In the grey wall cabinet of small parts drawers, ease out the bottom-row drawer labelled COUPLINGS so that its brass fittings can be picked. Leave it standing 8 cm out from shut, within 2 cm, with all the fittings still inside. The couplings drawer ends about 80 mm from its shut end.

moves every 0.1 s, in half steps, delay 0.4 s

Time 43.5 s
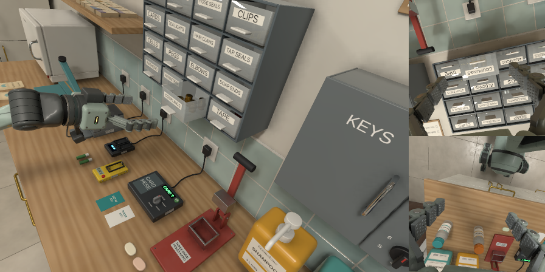C535 R484615244500600500435500576116e468595171 L471579383573526563435500576116e354607341

hold
hold
hold
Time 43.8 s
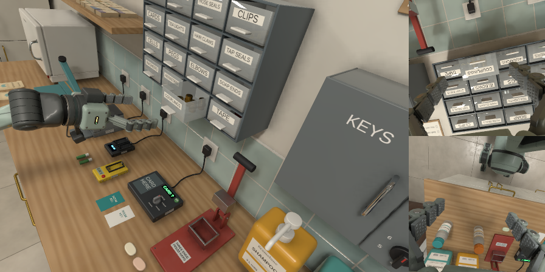C535 R484615244500600500435500576116e468595171 L471579383573526563435500576116e354607341

done
